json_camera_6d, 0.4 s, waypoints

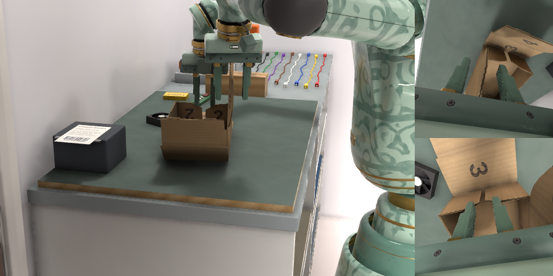R -6 -93 1517, -2 95 31, 100 5 -8, 28. L 50 -92 1247, -1 89 45, -100 1 -5, 44. Base. Camera 478, 1 -95 -31
{"right": {"position": [-0.006, -0.093, 1.517], "rotation": [0.091, -0.309, 0.947, 0.996, 0.045, -0.081], "gripper": 0.028}, "left": {"position": [0.050, -0.092, 1.247], "rotation": [0.048, 0.448, -0.893, -0.999, 0.011, -0.049], "gripper": 0.044}, "base": [0.000, 0.000, 0.000]}

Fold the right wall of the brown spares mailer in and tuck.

{"right": {"position": [-0.006, -0.084, 1.522], "rotation": [0.093, -0.312, 0.945, 0.996, 0.038, -0.085], "gripper": 0.030}, "left": {"position": [0.048, -0.102, 1.242], "rotation": [0.052, 0.444, -0.894, -0.998, 0.008, -0.055], "gripper": 0.044}, "base": [0.000, 0.000, 0.000]}
